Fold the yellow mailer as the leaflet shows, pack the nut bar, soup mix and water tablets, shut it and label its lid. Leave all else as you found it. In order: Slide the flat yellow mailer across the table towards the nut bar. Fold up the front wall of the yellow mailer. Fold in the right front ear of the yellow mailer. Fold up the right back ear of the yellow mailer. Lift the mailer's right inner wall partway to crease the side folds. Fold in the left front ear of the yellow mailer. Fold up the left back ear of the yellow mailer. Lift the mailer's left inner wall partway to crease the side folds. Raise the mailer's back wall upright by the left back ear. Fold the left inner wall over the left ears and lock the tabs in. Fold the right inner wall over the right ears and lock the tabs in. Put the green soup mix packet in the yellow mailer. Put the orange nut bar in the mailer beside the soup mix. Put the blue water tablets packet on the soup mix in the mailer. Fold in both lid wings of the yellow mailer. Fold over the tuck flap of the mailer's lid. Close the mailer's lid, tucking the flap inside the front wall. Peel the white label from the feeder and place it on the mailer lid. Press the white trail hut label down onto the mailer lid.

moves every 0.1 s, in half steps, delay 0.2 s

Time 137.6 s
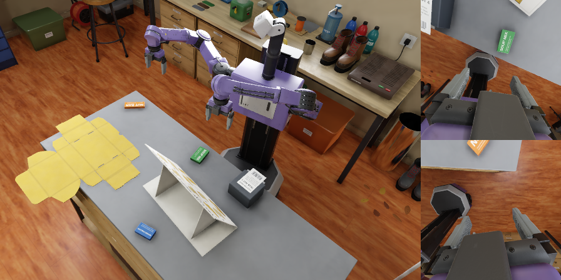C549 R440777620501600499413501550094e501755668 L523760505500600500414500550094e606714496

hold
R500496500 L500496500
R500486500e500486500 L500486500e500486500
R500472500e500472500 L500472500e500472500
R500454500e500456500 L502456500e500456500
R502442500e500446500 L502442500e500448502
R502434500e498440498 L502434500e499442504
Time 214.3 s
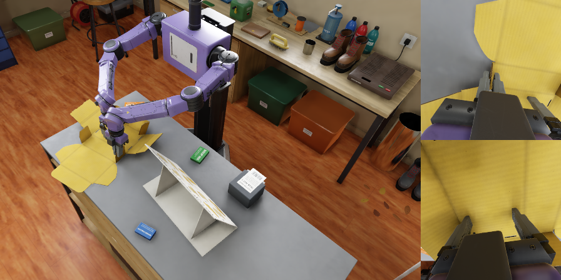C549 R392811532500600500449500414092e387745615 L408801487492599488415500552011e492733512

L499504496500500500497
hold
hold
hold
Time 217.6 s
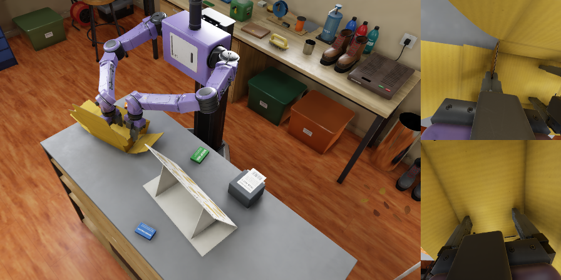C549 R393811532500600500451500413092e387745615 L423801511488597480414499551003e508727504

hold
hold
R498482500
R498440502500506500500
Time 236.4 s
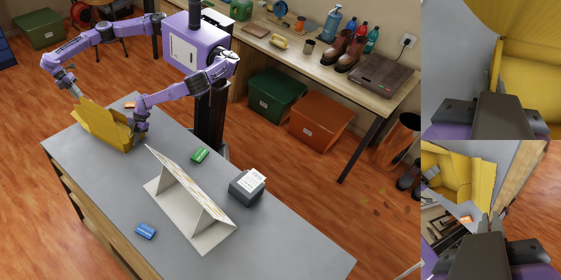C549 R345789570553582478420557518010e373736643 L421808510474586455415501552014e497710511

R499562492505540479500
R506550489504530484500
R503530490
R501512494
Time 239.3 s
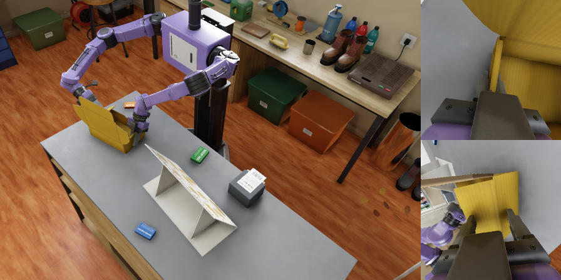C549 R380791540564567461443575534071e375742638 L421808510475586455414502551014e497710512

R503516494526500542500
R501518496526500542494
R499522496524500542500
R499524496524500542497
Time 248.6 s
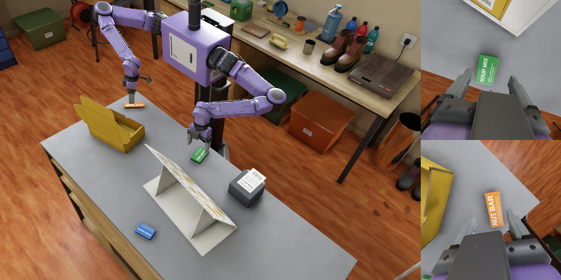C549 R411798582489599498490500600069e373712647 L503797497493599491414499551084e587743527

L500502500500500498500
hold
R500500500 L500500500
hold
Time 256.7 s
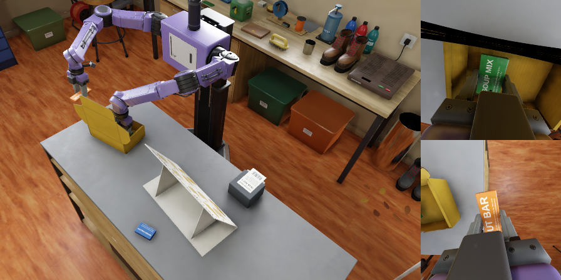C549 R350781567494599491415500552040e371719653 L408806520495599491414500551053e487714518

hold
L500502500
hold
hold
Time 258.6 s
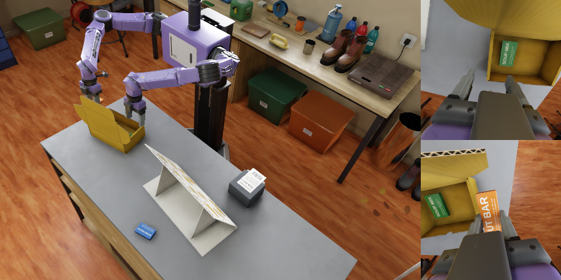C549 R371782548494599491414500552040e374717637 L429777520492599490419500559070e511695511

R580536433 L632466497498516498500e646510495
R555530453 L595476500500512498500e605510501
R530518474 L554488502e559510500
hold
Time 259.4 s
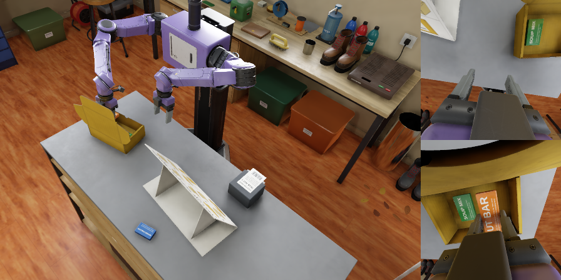C549 R390789532495599491414500552040e382720619 L458769519490599490428500569070e544695509

hold
hold
R498526500
R498554498
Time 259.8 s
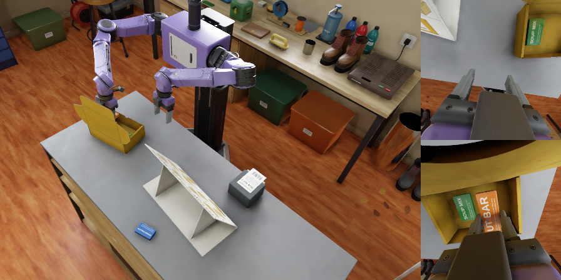C549 R390789532494599491414500552040e382719619 L459769519491599490428500569070e544695509

R499578496e504544486
R499584494e506546485
R499578496e504544488
R498568498e505538491
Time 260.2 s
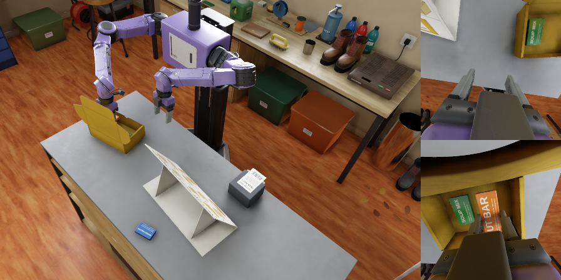C549 R390795531495599491414500552040e383723618 L459769519491599490428500569070e544695509

R500552500
R500536500500500500517
R500520500
hold
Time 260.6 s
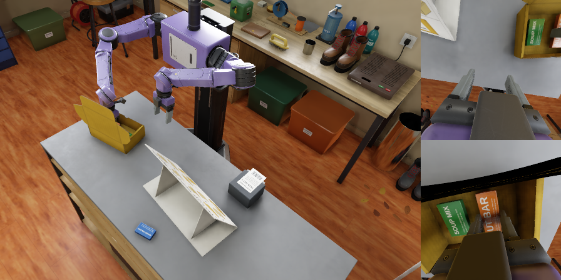C549 R390808531495599491414500552040e384730616 L458769519491599490428500569070e544696509

hold
hold
hold
hold
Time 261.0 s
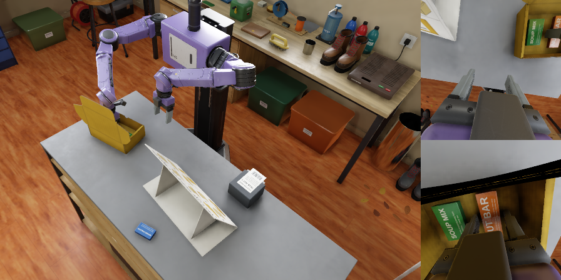C549 R390810531495599491414500552057e384731616 L459769519491599490428500569070e544696509

hold
R500464500
R502430502
R502398502e492446513
R503390507e492446517
R503392510e491452519
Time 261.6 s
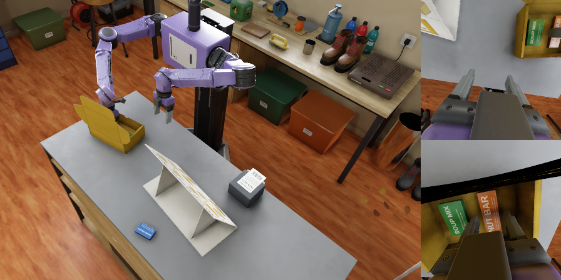C549 R390802531494599491414500552057e383726617 L458769519491599490428500569070e544696509

R503398519
R504412545500504500500
R506422574500510502500
R506432600500514502500e466450594
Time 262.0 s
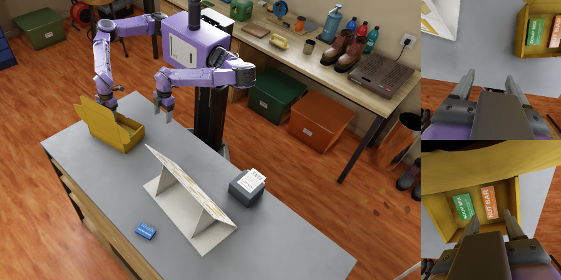C549 R390784534494599491415500552057e381717621 L458769519491599490428500569070e544695509

R508438614498516502500e466458608
R505442620500516500500
R507444620500516500500
R507446620500516500500
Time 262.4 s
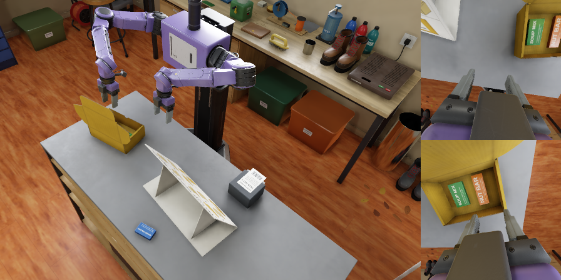C549 R391775548493599490418500558057e377711633 L459769519491599490428500569070e544695509

R509446620500516500500e493478616 L500500500
R507446620500516500500e499488617
R506448614500514500500e504496610
R504464581
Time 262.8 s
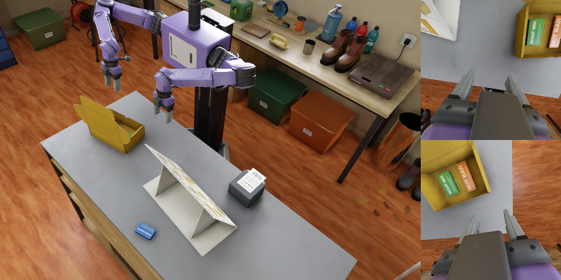C549 R393765568491599489424500565057e374705652 L459769519491599490428500569070e544695509

R503480547502506500500
hold
hold
hold
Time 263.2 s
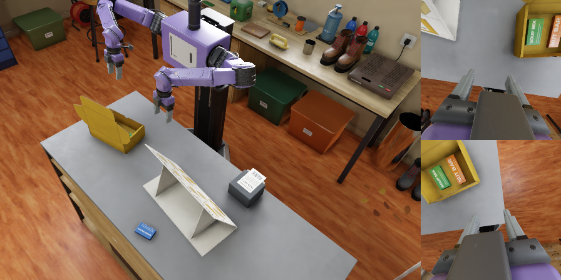C549 R393759581490599489428500569057e375705667 L458769519491599490428500569070e544695509

hold
hold
hold
hold
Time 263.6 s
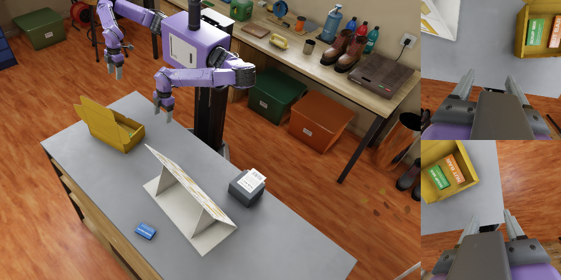C549 R393759581490599490428500569057e375705667 L458769519491599490428500569070e544695509

R500496498 L500496500
R500484500e500484500 L500484500e502484500
R500464500e500466500 L500466500e502466500
R500446502e500450502 L500446500e502450500
R500434500e502440502 L500434500e504440503
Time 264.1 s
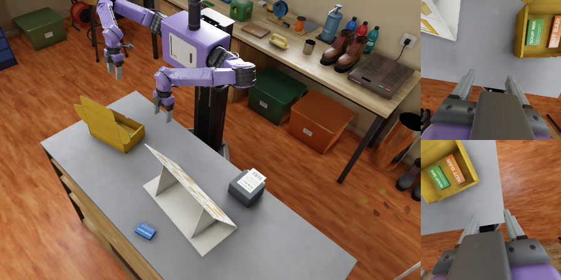C549 R393758581490599490428500569057e375704667 L458768519491599490428500569070e544695509

R500438500e502442502 L500436500e502442502
R500442500e502444500 L500442500e502444502
R500450500e500450500 L500450500e502448500
R500452500e500450500 L500452500e500450500
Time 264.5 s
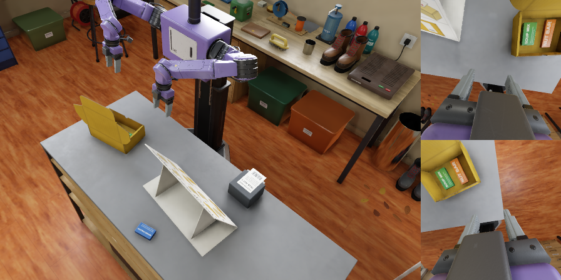C549 R393748581490599490428500569057e375695667 L458758519491599490428500569070e544686509

R500454500e498452500 L500456500e500452498
R500466500e498458500 L500466500e499456496
R500480500 L500480500
hold
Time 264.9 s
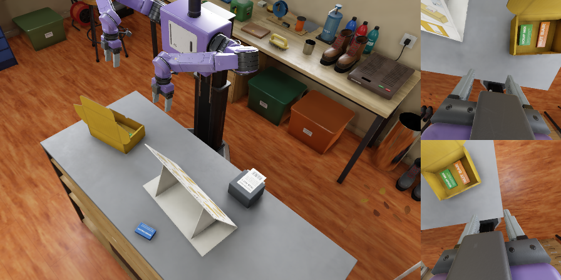C549 R393740581490599490428500569057e376687667 L458750519491599490428500569070e544678509

hold
hold
hold
hold
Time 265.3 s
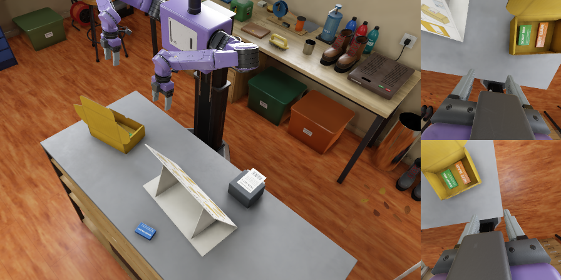C549 R393739581490599490428500569057e375684667 L458748519491599490428500569070e543674509

B500500501
B499500506
B498500513
B497500522
L504500501 B496500531
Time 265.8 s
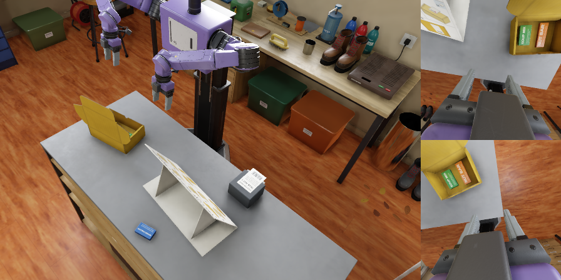C549 R394739580491599490427500568057e375683666 L460748519491599490427500568070e545674510

R504498499 B495500539
B494500546
B493500553
L502498500 B492500560
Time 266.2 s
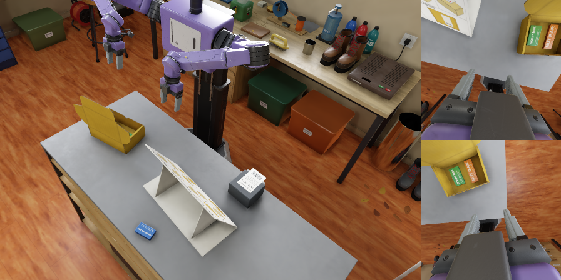C549 R399738572491599489421500562057e373683658 L471749517492599489421500562070e554674514

B491499566
R502500498 B490499571
L502500500 B490499576
L502500500 B490499580
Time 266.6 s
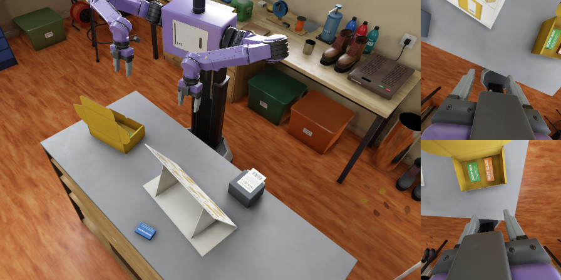C549 R412738558493599488412500547057e372683640 L492748516494599488412500547070e574674527

B489499584
B488499587
B488499589
L502498502 B488499590
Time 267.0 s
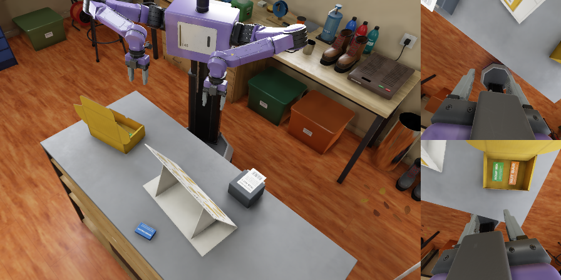C549 R433739543496599487404500526057e375683614 L520749520497599487403500526070e597674549

R500498502500498500500 B488499590
B488499590
B488499590
R500500500 B488499588
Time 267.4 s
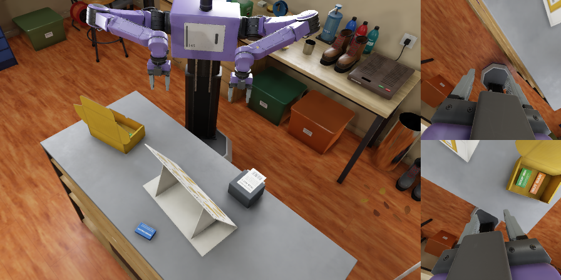C549 R459738534500599486400500501057e386683588 L549748533500599486400500501070e617674579

B488499585
B489499581
B490499577
B491499573
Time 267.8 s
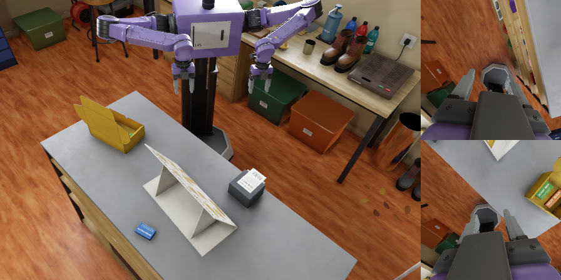C549 R489738530503599487404500474057e406683560 L576748554503599487403500474070e629674622

R498500500 B491499567
L498500500 B492499561
B493499554
B494499547
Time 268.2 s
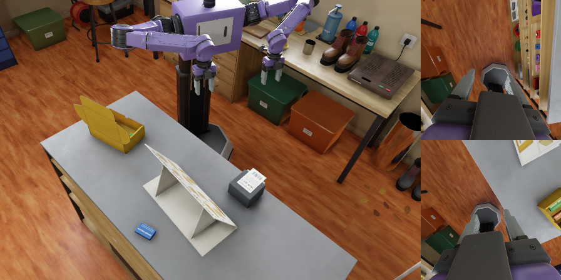C549 R511738533506599488410500456057e423683546 L591748573506599488410500456070e630674649

L498500498 B494499540
R498500498 B495499532
R496500499 B497500524
B498500516
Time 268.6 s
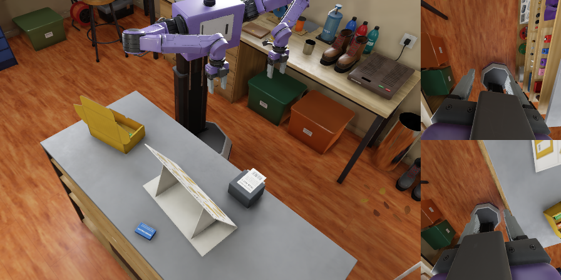C549 R523738537507599488416500445057e435683539 L598748586507599489416500446070e628674666

R496500497500502500500 L498500498 B499500508
R498500498
hold
hold
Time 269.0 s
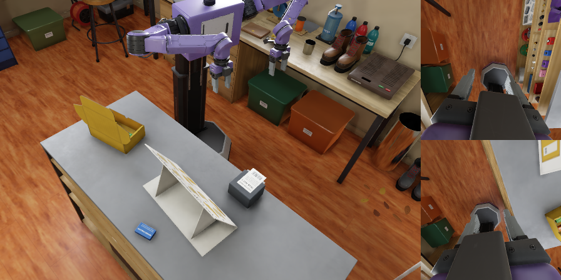C549 R526738538508599489417500444057e437683538 L600748589508599489418500443070e627674670

hold
hold
B501500500
B507500502
B517500504
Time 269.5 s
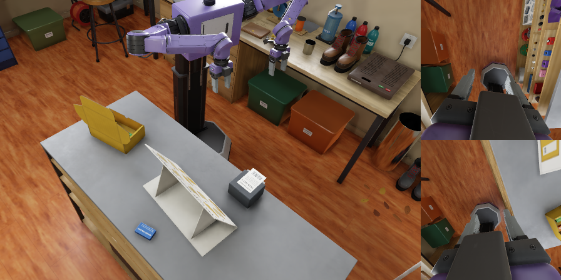C549 R525738538508599489417500444057e437683538 L600748589508599489417500444070e627674670

B528500508
B537500511
B546501515
B554501516
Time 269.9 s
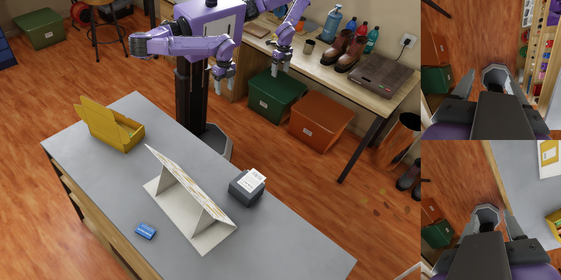C549 R532738531508599488418500443057e444683529 L605748582508599489418500442070e633674664

B561501517
B567501516
B571501518
B574501518
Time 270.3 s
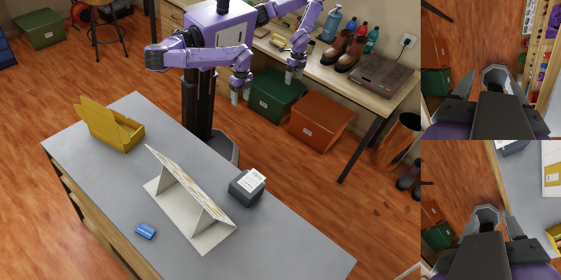C549 R551738513508599489421500439057e464683508 L622748568508599489421500439070e646674650

B574501518
B574502519
B572502518
B569501516
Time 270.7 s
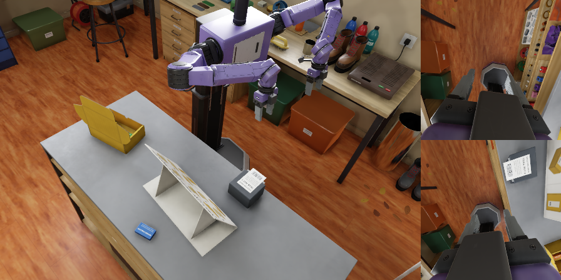C549 R576738491509599490424500435057e489683482 L644749550509599490424500435070e663674634

B564501513
B558501514
B550501513
B542501510
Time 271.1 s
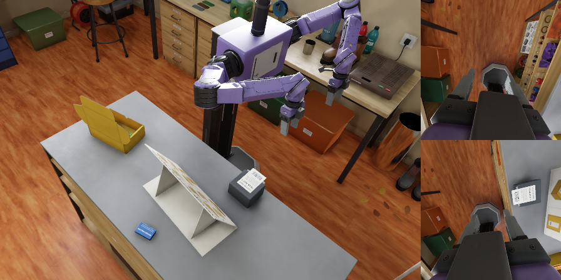C549 R599739473509599490427500432057e512683460 L665749535509599490427500431070e679674620

B532501507
B522500505
B512500501
hold
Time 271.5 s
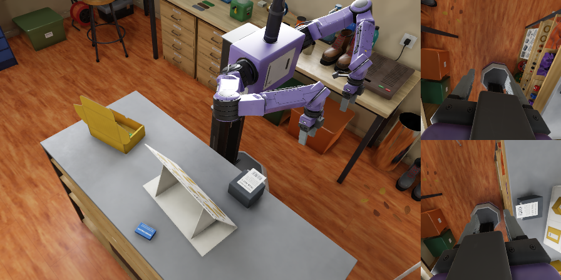C549 R611739465509599490429500430057e523683451 L675749528509599491429500430070e686674614

hold
hold
hold
hold
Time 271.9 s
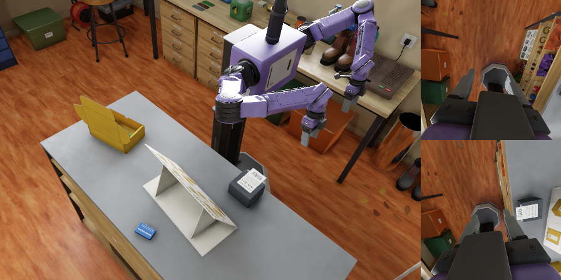C549 R612738464509599490429500430057e525683448 L676748527510599490429500430070e689674612

hold
hold
hold
hold
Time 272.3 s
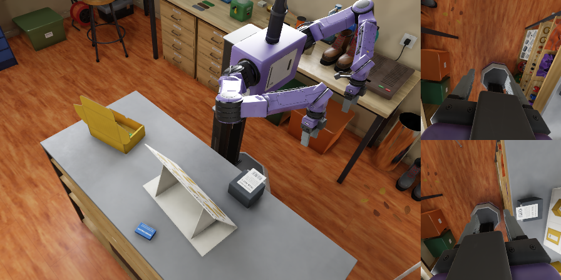C549 R612738463509599490429500430057e525683448 L676748527510599490429500430070e689674612

R500502498
R501506490504502503500
R502516474509508507500e508492501
R501528454514514512500e514482504
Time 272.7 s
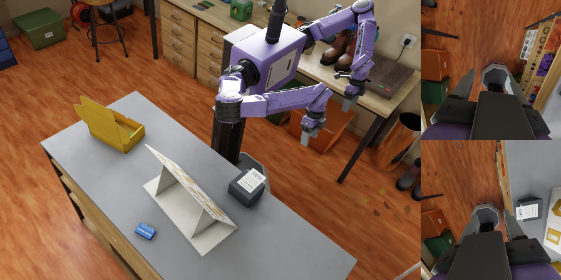C549 R612738464509599490429500430057e525683448 L676748527510599490429500430070e689674612

R498538429520520517500e519474507
R494544402522528517500e521470509
R486542373520536515500e523466511
R474534345515542510500e522462515
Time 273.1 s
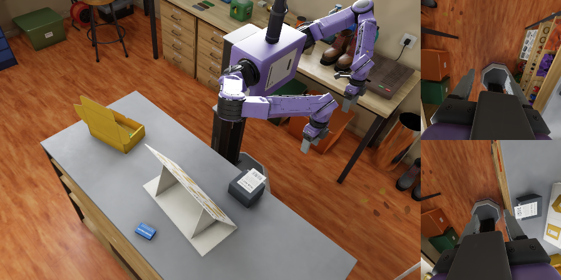C549 R612743456502600498423500436057e527681449 L676748527510599490429500430070e689674612

R457522320507546505500e520460517
R441502304500548500500e517458521
R428480298490548497500e515458520
R421460305483544493500e513460522
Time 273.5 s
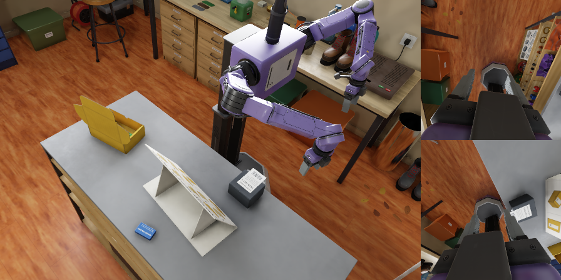C549 R606749426497600508409500459057e532674452 L676748527510599490429500430070e689674612

R420446325477538493500e509464522
R426442356477528493500e505470519
R442448397479520495500e502478514
R464466440e501486510
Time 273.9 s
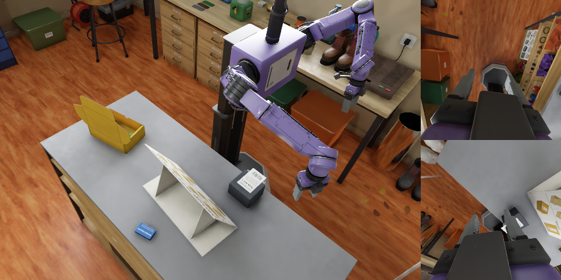C549 R593741396502600498402502481057e534668455 L676748527510599490429500430070e689674612

R484484473492506499500
hold
hold
hold
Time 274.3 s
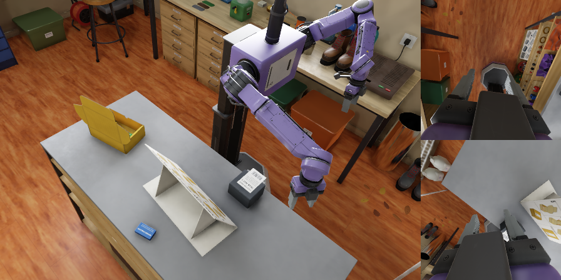C549 R589737388503600492401502486057e534667456 L676748527510599490429500430070e689674612

hold
R455500491500506500506
R410500483502514500512
R370500473502520500500
R359500472502520500506e420510509
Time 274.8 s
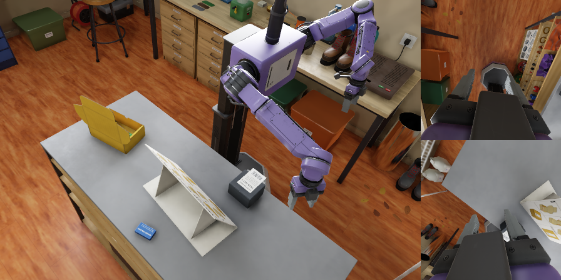C549 R586737388503600491401502487069e530666456 L676748527509599490429500430070e689674612

R357500471502520500500e422514509
R359500472502520502506e426520508
R361500470502522502500
R361500472502522502506
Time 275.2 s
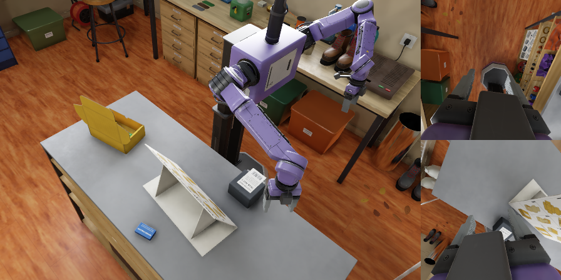C549 R563737383502600492400502499081e517668458 L676748527510599490429500430070e689674612

R358500474502522502500
R357500480502520502506
R359500486504520503500
R362502492504520501500e464510515
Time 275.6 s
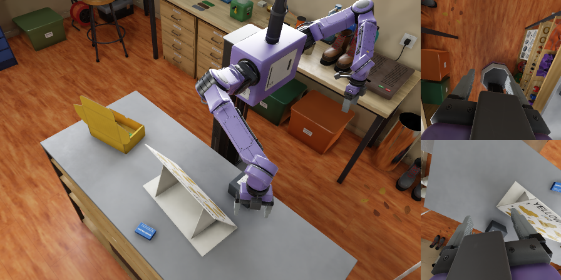C549 R540737378501600493401502511093e508672460 L676748527509599490429500430070e689674612

R363502500504520501500e481490518
R366502507502520502500e497472520
R365500515500518502500e509462520
R366498521500516502500e512466518
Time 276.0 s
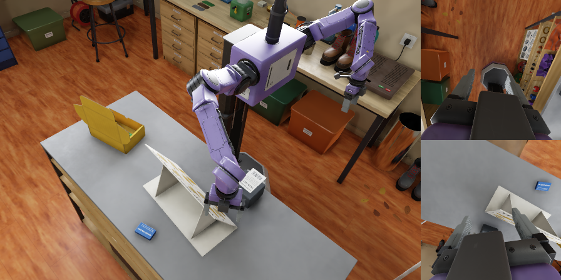C549 R520737377501600495402502521093e503673462 L676748527510599490429500430070e689674612

R367498527500516502500e510472516
R368500534502516502500e506480511
R367502538502516502500e501488508
R369502540502516500500e495496505
